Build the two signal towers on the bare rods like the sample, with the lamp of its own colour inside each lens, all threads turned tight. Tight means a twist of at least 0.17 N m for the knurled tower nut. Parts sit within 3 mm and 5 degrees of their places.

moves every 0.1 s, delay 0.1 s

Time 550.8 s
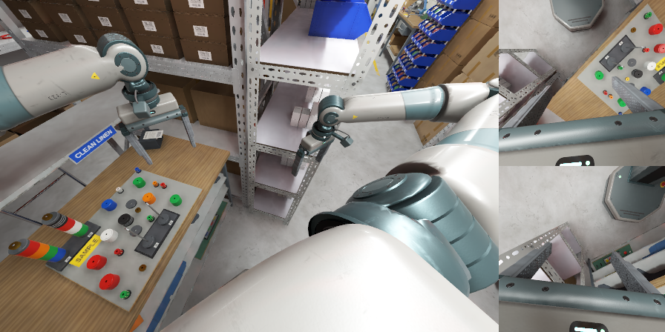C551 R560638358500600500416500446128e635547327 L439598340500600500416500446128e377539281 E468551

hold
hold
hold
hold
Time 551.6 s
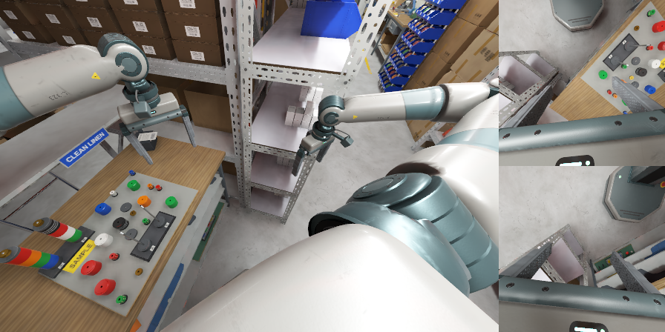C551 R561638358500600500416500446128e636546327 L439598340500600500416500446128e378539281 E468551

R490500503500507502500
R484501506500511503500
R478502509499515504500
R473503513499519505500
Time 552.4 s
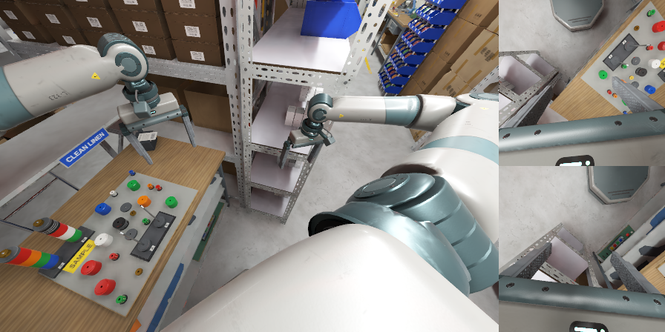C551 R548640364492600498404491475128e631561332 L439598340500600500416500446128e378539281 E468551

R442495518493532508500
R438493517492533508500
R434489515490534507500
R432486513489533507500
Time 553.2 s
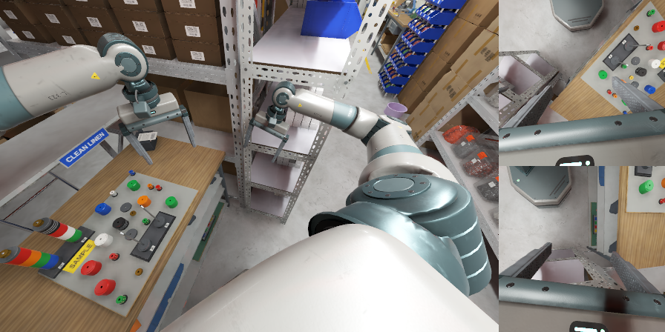C551 R505634375472595489417481553128e599589352 L439598340500600500416500446128e378539281 E468551

R437474499487525502500
R442474497488522502500
R448475495489520501500
R455476494490517501500
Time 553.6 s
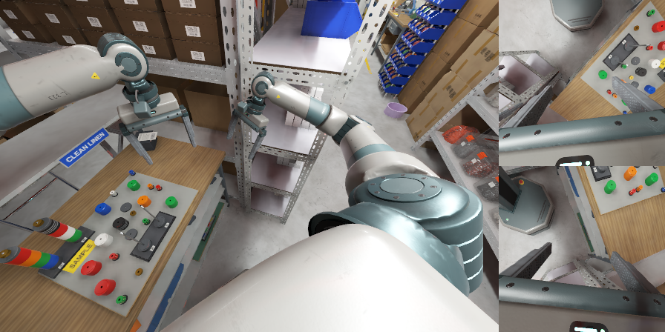C551 R485626375466593484436490576128e581592359 L439598340500600500416500446128e379539281 E468551

R462479493491514500500e459504510
R469482493493511500500
R477486494495508500500
R485490495497505500500
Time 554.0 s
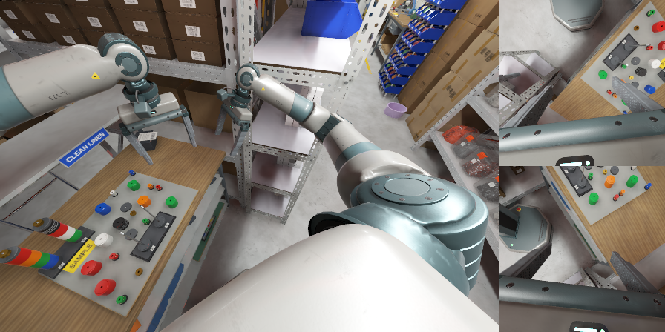C551 R472619373463591480449498586128e570593361 L439598340500600500416500446128e379539281 E468551

hold
hold
hold
R499499499500500500500
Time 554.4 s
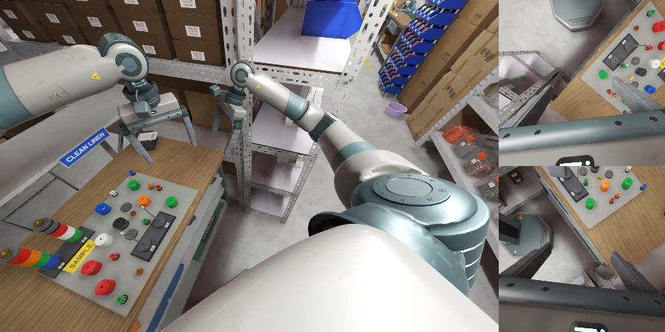C551 R470618373463591480452500588128e568592362 L440598340500600500416500446128e379539281 E468551

hold
hold
B500500502
B500500510
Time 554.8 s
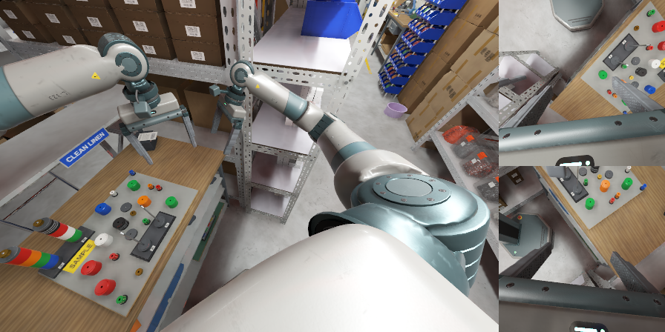C551 R470618373463591480452500588128e568592362 L439598340500600500416500446128e379539281 E468551

B500500522
B500500535
B500500546
B500500556
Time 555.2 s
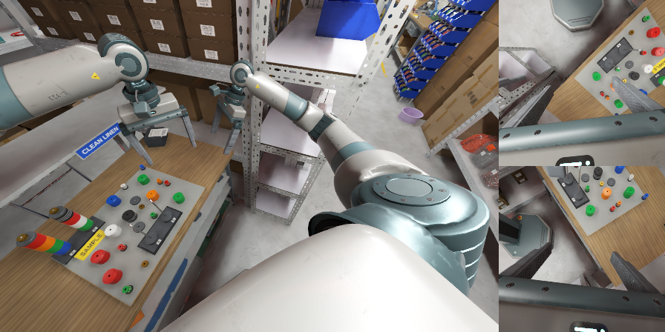C551 R469618373463590480452500588128e567592362 L439598340500600500416500446128e378539280 E468551

B500500564
B500500570
B500500574
B500500576
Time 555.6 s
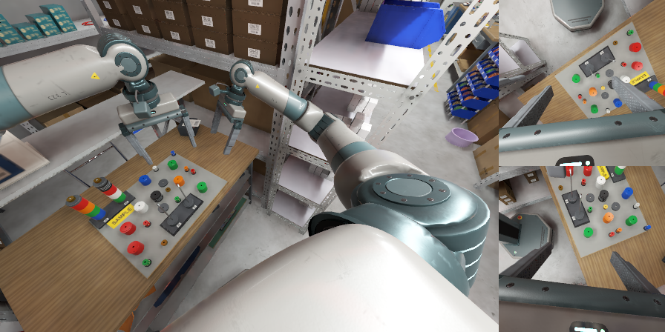C551 R470618373463591480452500588128e568592362 L439598340500600500416500446128e379539281 E468551

B500500576
B500500574
B500500569
B500500563
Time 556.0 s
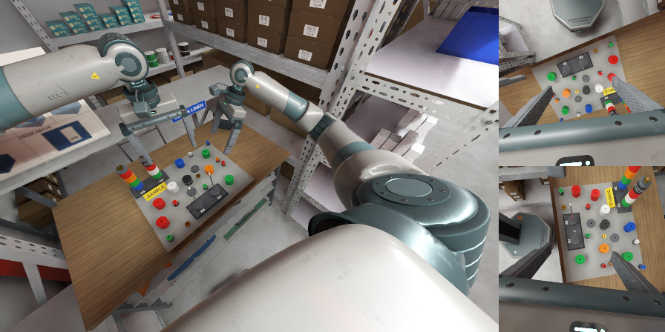C551 R470618373463591479452500588128e568592362 L440598340500600500416500446128e379539281 E468551

B500500554
B500500544
B500500533
B500500521
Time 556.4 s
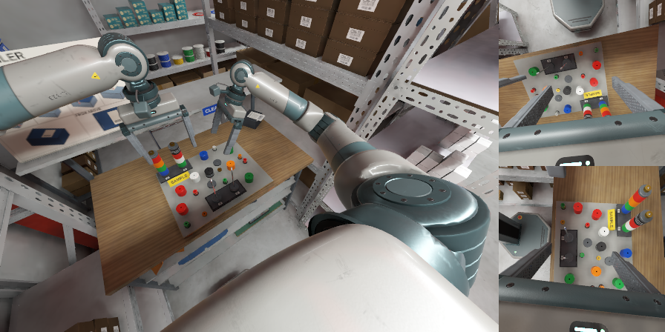C551 R470618373463591480452500588128e568592362 L440598340500600500416500446128e379539281 E468551

B500499509
B500492501
B500479499
B500464500
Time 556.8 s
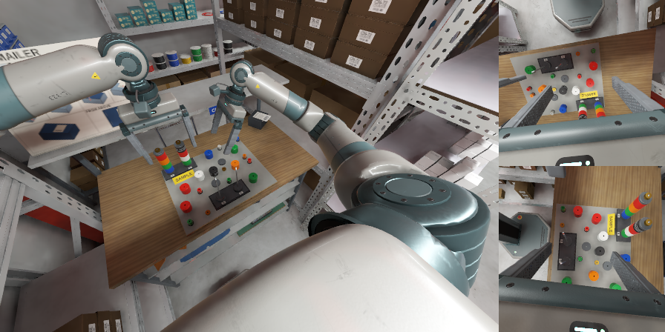C551 R470618373463591480452500588128e569592362 L440598340501600500416500446128e379539281 E468551

R506500502 B500454500
B500449500
B501450499
B501456500
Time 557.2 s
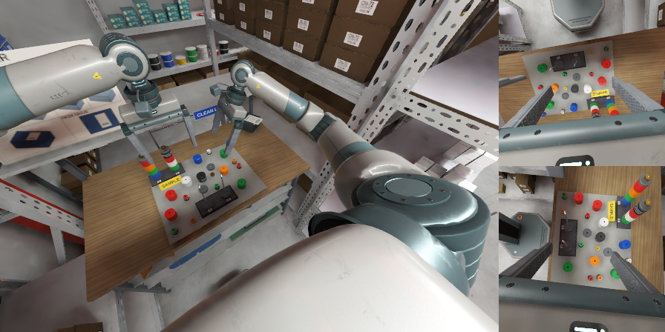C551 R470618373463591480452500588128e565592360 L440598340500600500416500446128e376539279 E468551

B500468500
B500483500
hold
hold
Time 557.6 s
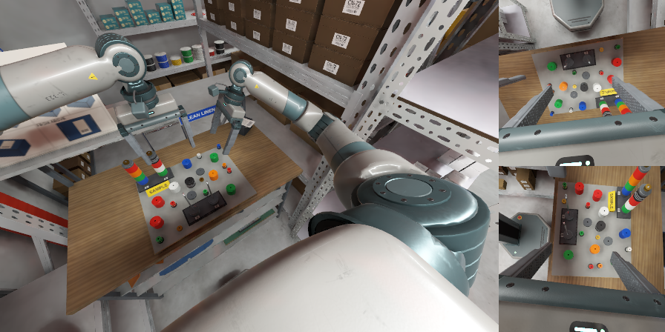C552 R468618372463590479452500588128e565592361 L438598339500600500416499446128e376539279 E468551

hold
hold
hold
hold
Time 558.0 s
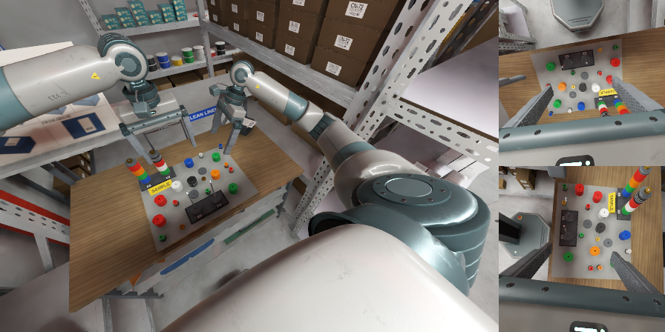C551 R470618373463591480452500588128e569592363 L440598340500600500416500446128e380539281 E468551

hold
hold
hold
hold
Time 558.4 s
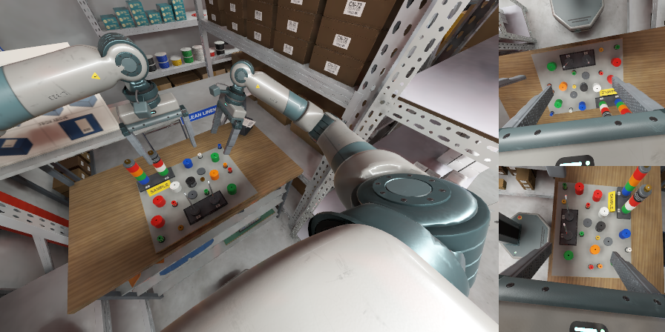C551 R470618373463591480452500588128e568592362 L439598340500600500416500446128e378539281 E468551

hold
hold
E502500
E519502
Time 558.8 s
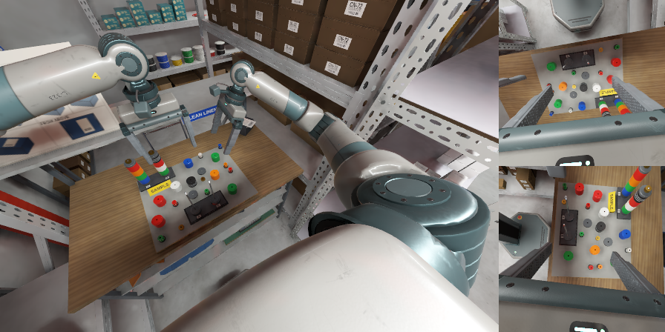C551 R470618373463591480452500588128e568592362 L440598340500600500416500446128e379539281 E468551

E548505
E577508
E593510
L499499498 E587509
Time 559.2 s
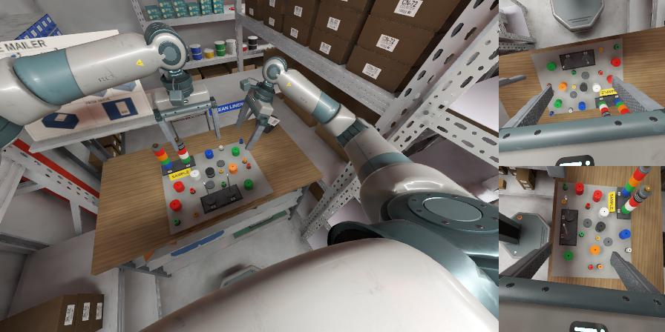C553 R501617377459591488471500596128e594592345 L464598351500600500406500465128e392539306 E480552

E561506
hold
hold
hold
